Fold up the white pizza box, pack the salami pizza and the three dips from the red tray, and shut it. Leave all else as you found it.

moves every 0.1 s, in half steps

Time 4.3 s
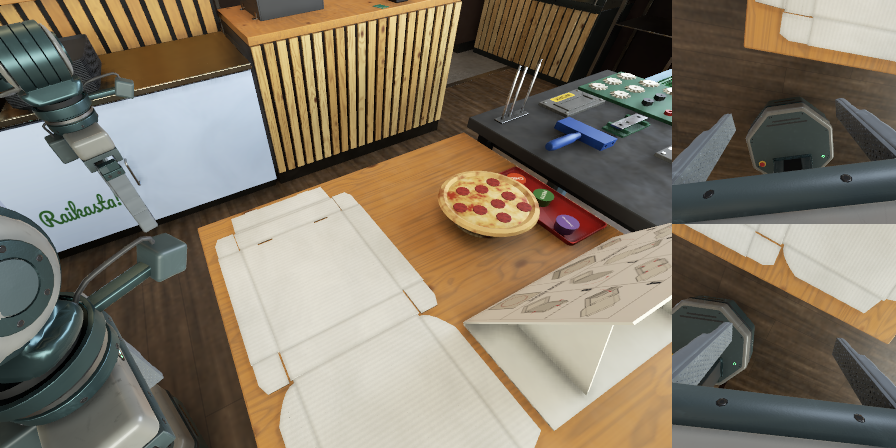C547 R453597267500600499570500429128e443543184 L400601359500600500570500429128e337551413

R497498499 L497498499
R497492499 L497492499
R497478499e502480504 L498478501e502482499
R496460502e502460504 L496460502e502464499
R496444502e502446504 L496446502e502450499
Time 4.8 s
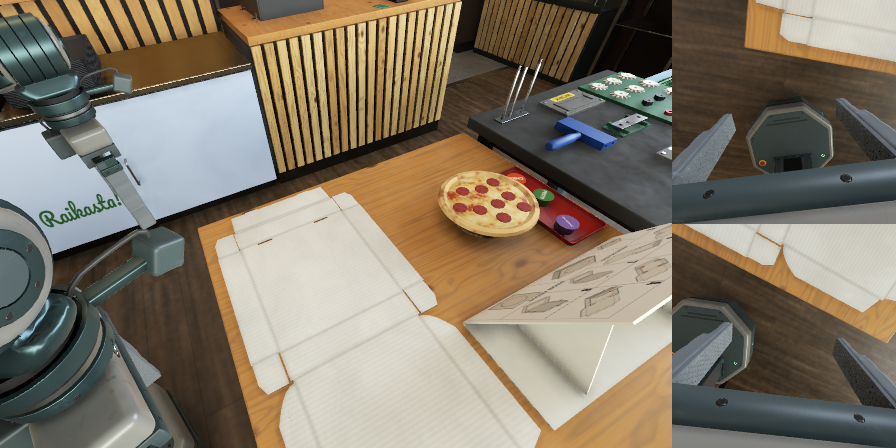C547 R454594267499600499570500429128e443540184 L400598359500600500570500429128e337548413

R496440500e502444504 L496442500e502448499
R497448499e501446502 L497448499e502450499
R497464499e501460502 L497464499e502466499
hold
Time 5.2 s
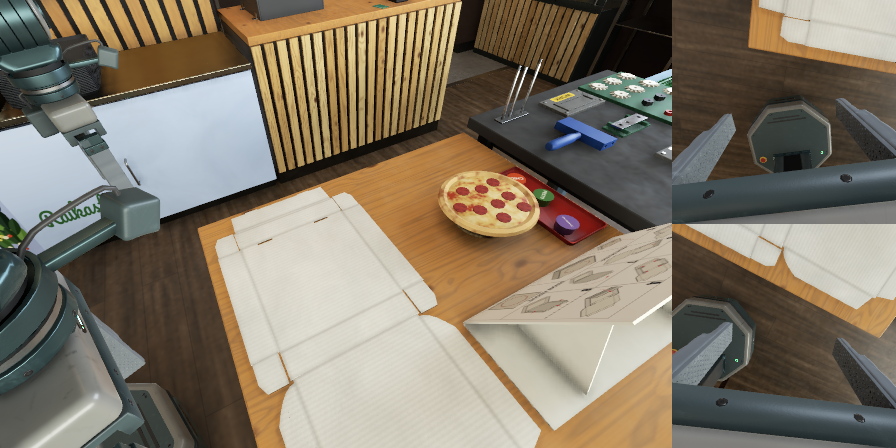C547 R453586267500600499570500429128e443532184 L400590359500600500570500429128e337539413

hold
hold
hold
B500501499
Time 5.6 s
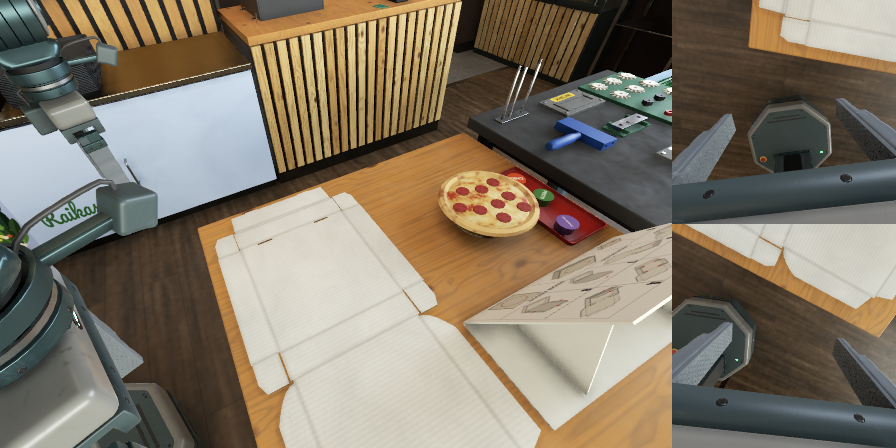C547 R454585267499600499570500429128e443531184 L400589359500600500570500429128e337539413

B501504496
B503508491
B505513487
B506517483
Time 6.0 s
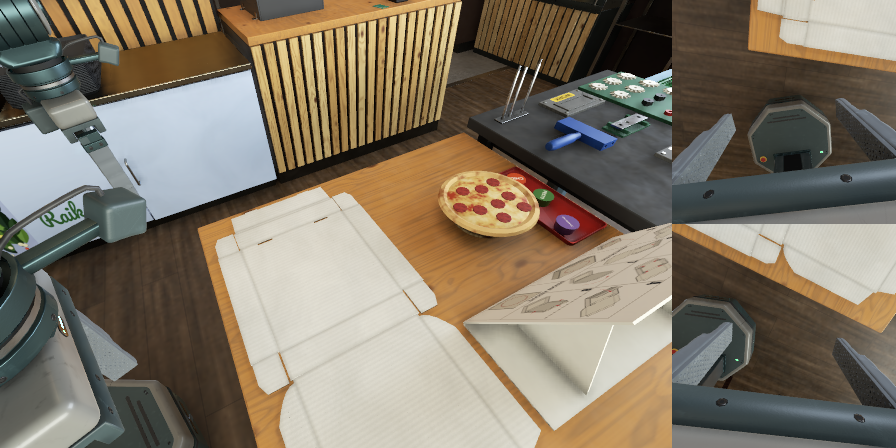C547 R451585266499600500568500427128e440531184 L401589359500600500568500427128e339539415

B507521479
B509525475
B511529471
B512533467
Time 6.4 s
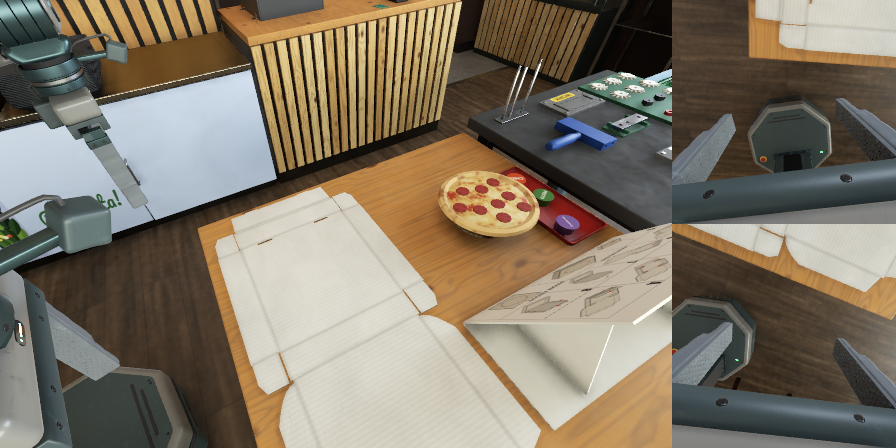C547 R445585265499600500562500421128e428531184 L402589362500600500562500421128e344539422

B513536463
B515539459
B516543456
B517547453
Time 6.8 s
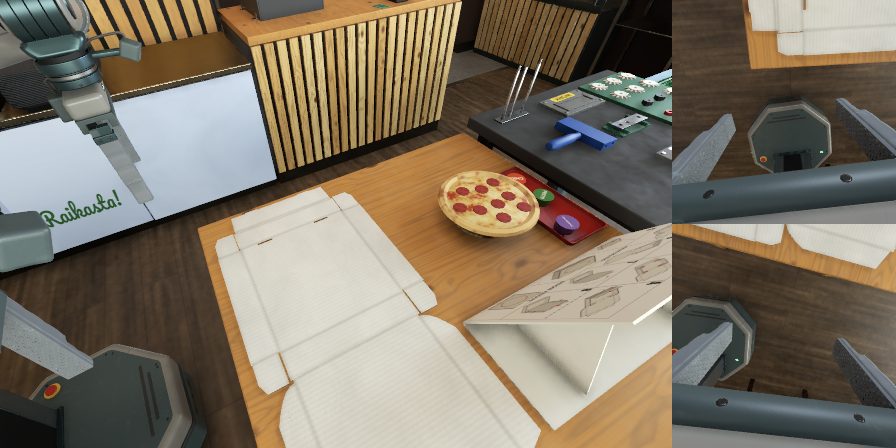C547 R436585265499600500551500414128e409531186 L406589366500600500551500414128e355539433

B519549450
B520552447
B521555444
B522557441
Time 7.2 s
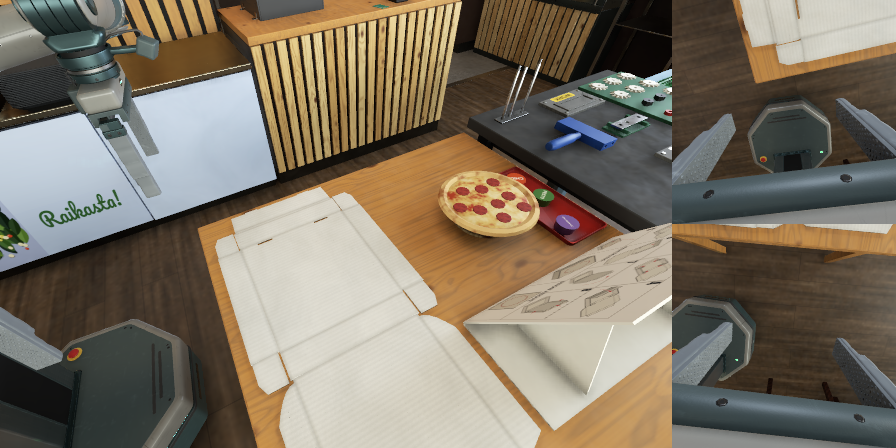C547 R423585266499600500536500407128e385531193 L410589371500600500536500407128e371539444

B524559438
B524562436
B525564435
B526565434
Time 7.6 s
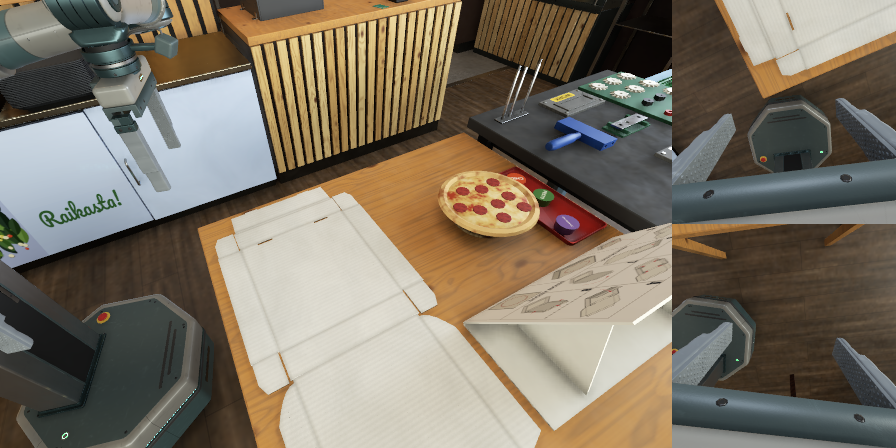C547 R409585269499600500518500402128e357531205 L417589375500600500518500402128e393539455

B527566432
B527567430
B528568429
B528569429
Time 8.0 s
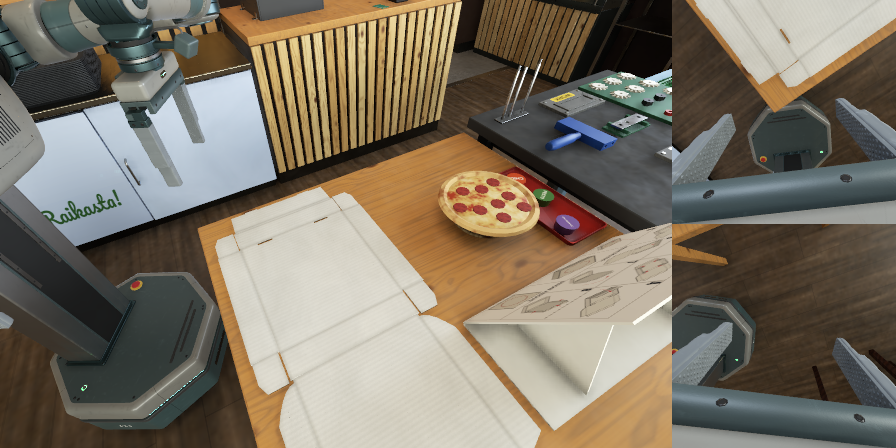C547 R395585276499600500496500400128e331531224 L425589378500600500496500400128e418539461

B528569428
B528570428
B528570428
B528569429
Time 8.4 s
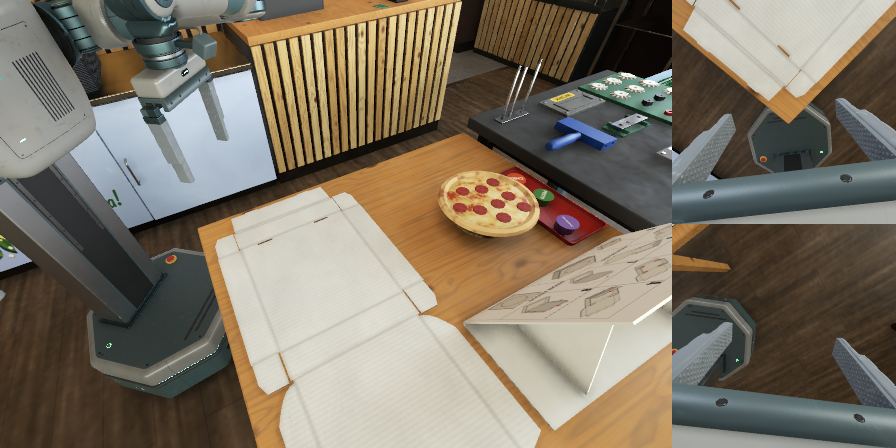C547 R382585287499600500474500403128e308531250 L434589380500600500474500403128e445539462

B528568429
B527568430
B527567431
B527565432
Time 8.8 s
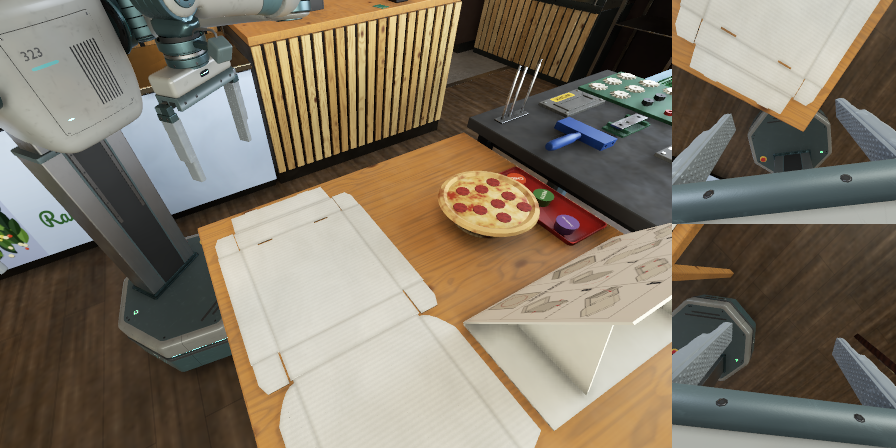C547 R372585299499600500455500411128e292531279 L442589379500600500455500411128e471539457

B526564434
B524563436
B524561438
B523558440
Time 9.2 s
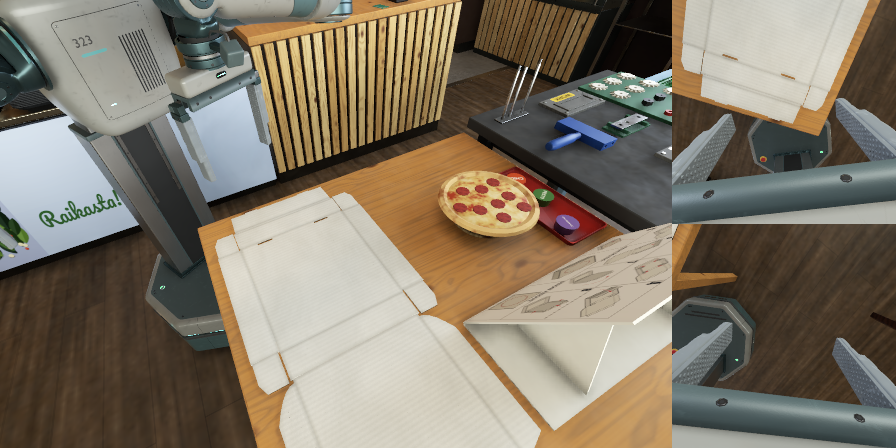C547 R366585312500600500438500421128e283531309 L450589377500600500438500421128e493539448

B522555442
B520553445
B519551448
B518548451
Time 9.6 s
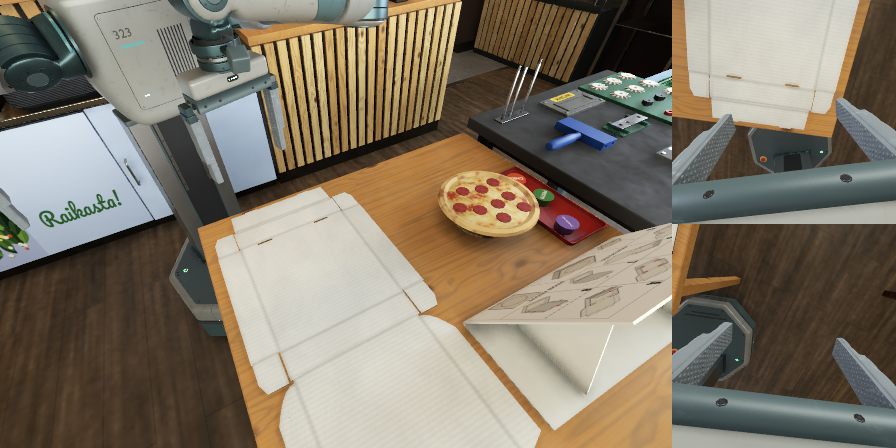C547 R362585324500600501426500433128e280531335 L456589374500600500426500433128e510539436

B517545454
B516541458
B514538461
B513534465
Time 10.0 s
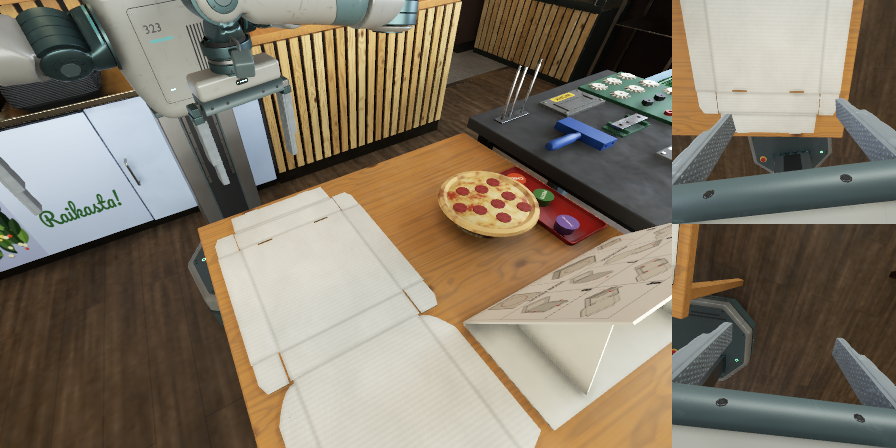C547 R361585333500600501418500443128e280531355 L460589371500600500418500443128e523539426

B511530469
B510527473
B508523477
B507519481
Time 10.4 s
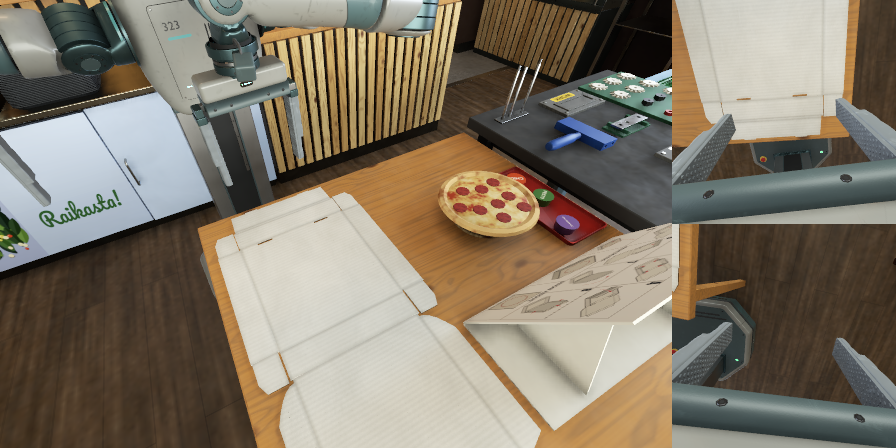C547 R361585339500600501414500449128e282531368 L463589369500600500414500449128e530539418

B505515485
B503511489
B502506493
hold
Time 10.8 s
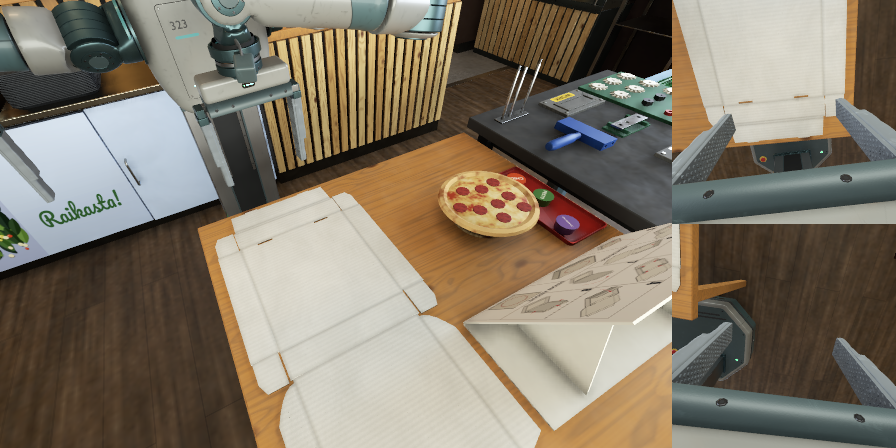C547 R361585342500600501412500452128e283531374 L463589368500600500412500452128e532539414

hold
hold
hold
hold
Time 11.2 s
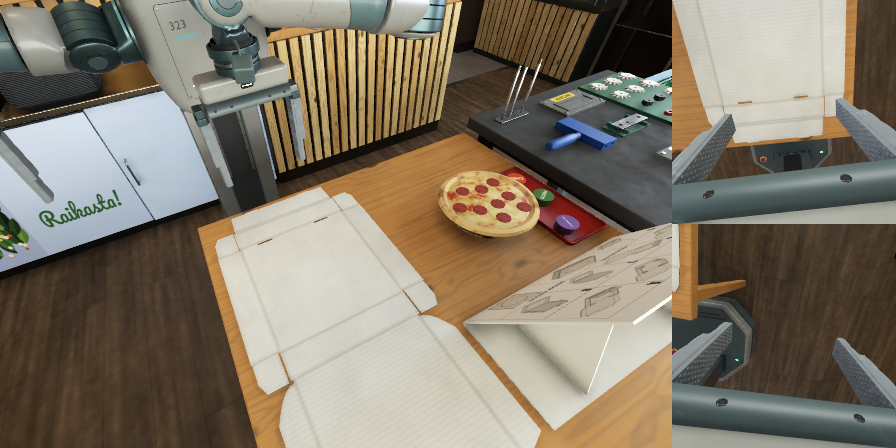C547 R360585341500600501412500452128e283531374 L463589368500600500412500452128e532539414

R543510499500500500494 L523510499500500500494e514484513
R584522492500502500487e562460447 L545520494498502501488e530486524
R617532489 L567528489499502503500e540498533
R630536488500502500494 L573532488499502503495
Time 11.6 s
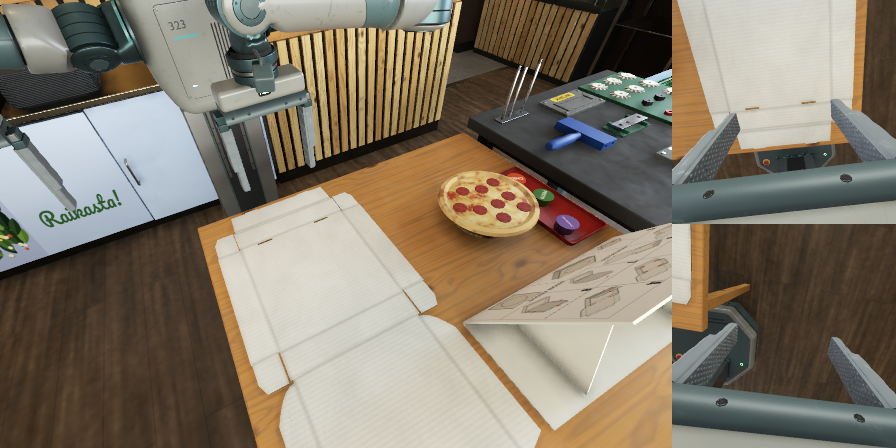C547 R373589340499600501412500452109e291525367 L470593366499600500412499452110e536537418

R632536489 L573532488499502503500
R632538487499500498494 L570530490498502501494
R631538490 L570530490498504501500
R631536490498500496494 L569530488498504501494
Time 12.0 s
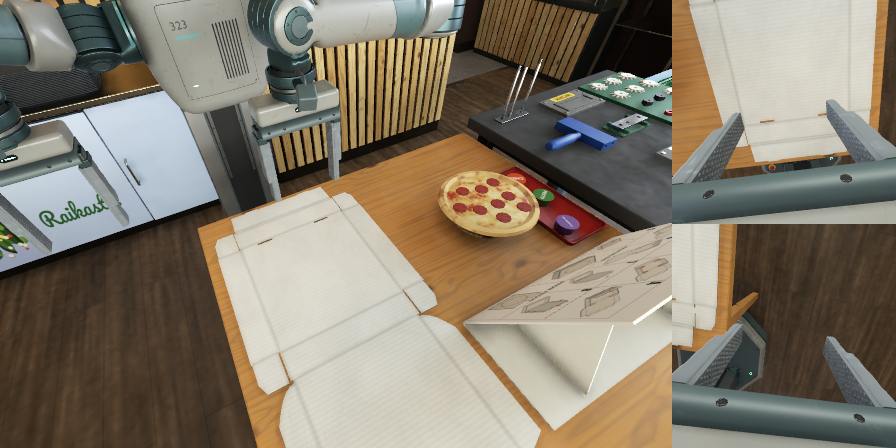C547 R392595337498600501412499453103e311518355 L481598364498600499411498454105e543541423

R632536489498502496500e630482442 L571532487499502503500
R632536487498502496493e633484450 L571532489499502503494
R632536487 L571532489
R632538487499502498494 L571530489498502501494
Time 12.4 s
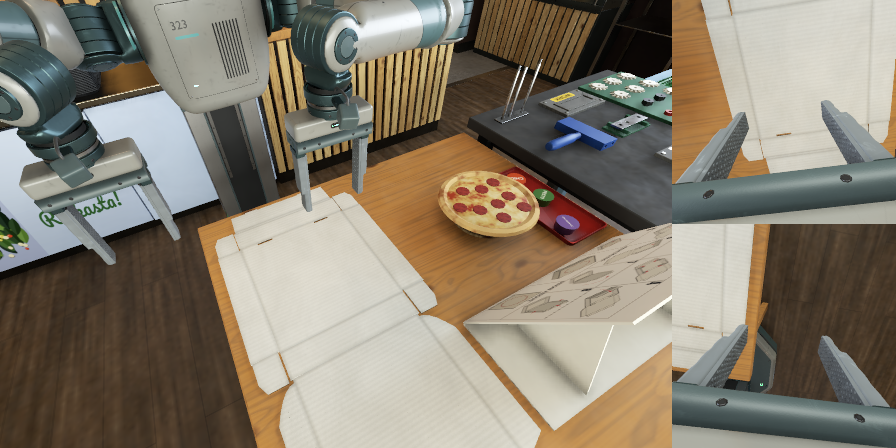C547 R414601335499600501412500453090e332514346 L493603362497600499411497455093e548545428

R632536487 L570530490498502501500
R632536487499502498494 L569532488496502502495
R632536487e637518479 L571532487496502502500
R630536488497502499493 L571532487498504501494
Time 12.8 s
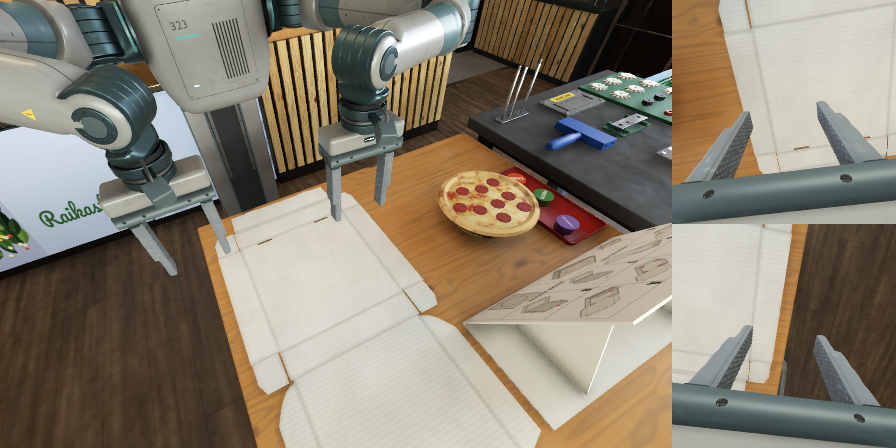C547 R436608333499600501411500454078e355517341 L504609359496600498410495456082e552549433

R630536488 L571532489
R630536488497502497494 L569532488498502501494
R631536485 L571530487498502501500
R623534487e625540507 L567528489498502501500
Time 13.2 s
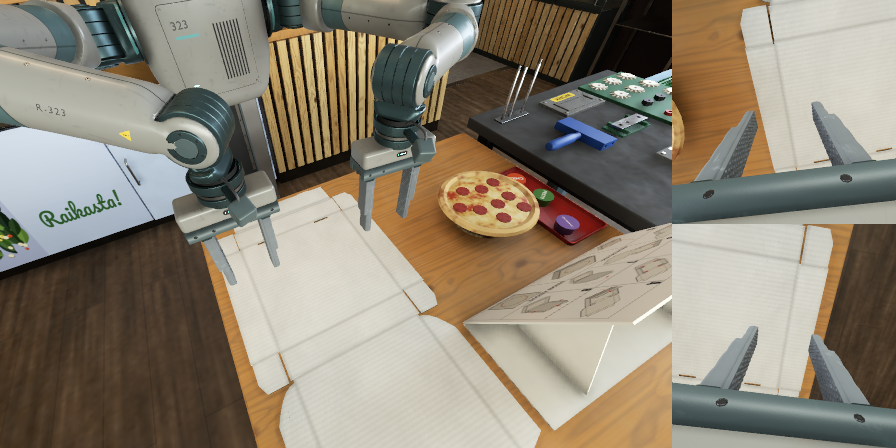C547 R460615330499600500411499455065e377521340 L518615357495600498409494458070e555552436

R587524491 L547520493498502501500
hold
hold
R500498500499500498500
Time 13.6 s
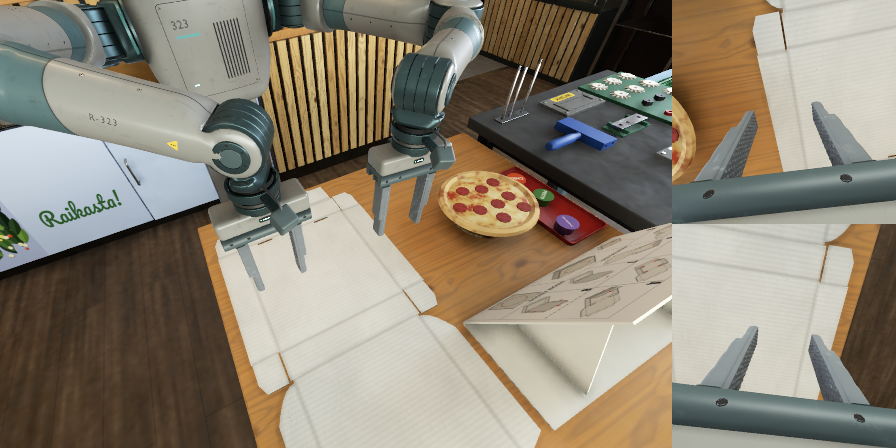C547 R469618329500600500411500455065e388524341 L523617356494600497409494459070e556554438

hold
hold
hold
hold
hold
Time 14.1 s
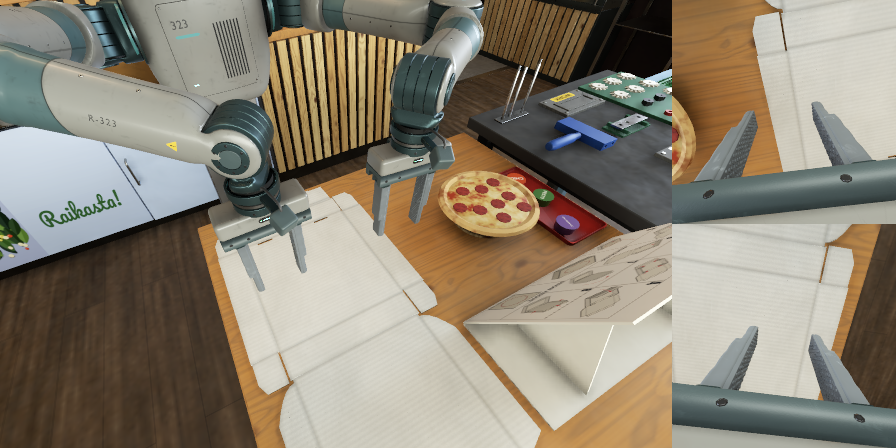C547 R469618329500600500411500455065e388525341 L523617356494600497409494458070e556554438

R496494502 L497496503
L497496503
R496496502
L496496502
hold
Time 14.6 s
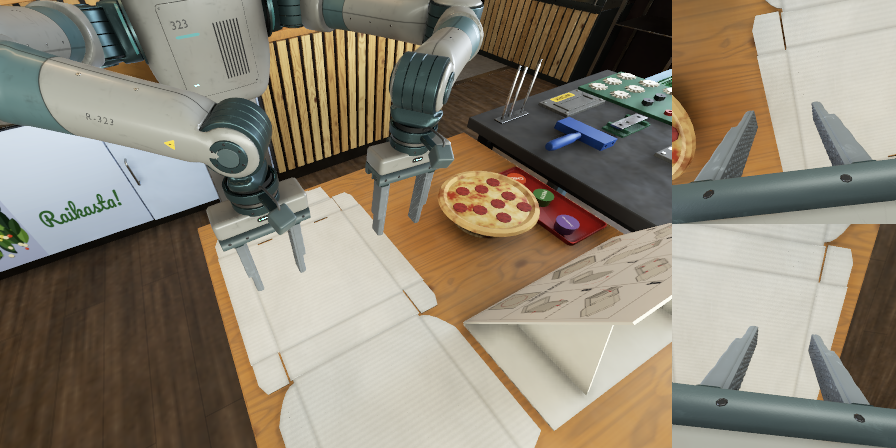C547 R469618329500600500411500455065e388524341 L522617356494600497409494458070e556554438

hold
R499530503 L498530501
R496562502 L498562501
R496590502e518556492 L498590501
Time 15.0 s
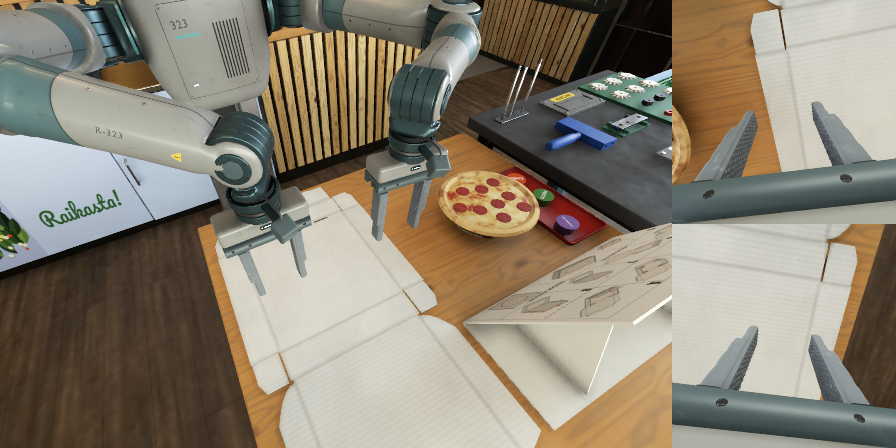C547 R469624329500600500411500455065e388527340 L522623356495600497409494458070e556556438

R497596499e519556494 L498596501
R498598501 L498596501500500500500
R498592501 L496592502
R496574502 L497572503
